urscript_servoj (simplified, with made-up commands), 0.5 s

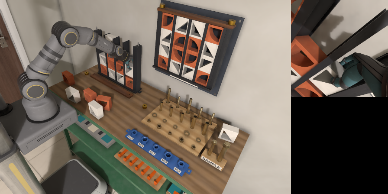R joints 16 37 11 92 -26 4 15, 646 -50 962, 20 -4 -98, 98 0 20, 24, tips 13 20 104, 18 57 105, 3 57 105. Torso joints 578. Base. Camera -175 -780 1599, 63 46 -63, 62 -78 4
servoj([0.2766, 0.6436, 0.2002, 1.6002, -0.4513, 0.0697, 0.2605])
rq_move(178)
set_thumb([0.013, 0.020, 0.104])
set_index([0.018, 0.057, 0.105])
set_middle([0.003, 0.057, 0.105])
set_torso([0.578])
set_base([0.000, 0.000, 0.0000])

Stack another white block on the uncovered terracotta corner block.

servoj([0.2412, 0.6739, 0.1541, 1.6054, -0.4497, 0.0279, 0.2724])
rq_move(225)
set_thumb([0.013, 0.028, 0.103])
set_index([0.017, 0.052, 0.104])
set_middle([0.004, 0.053, 0.103])
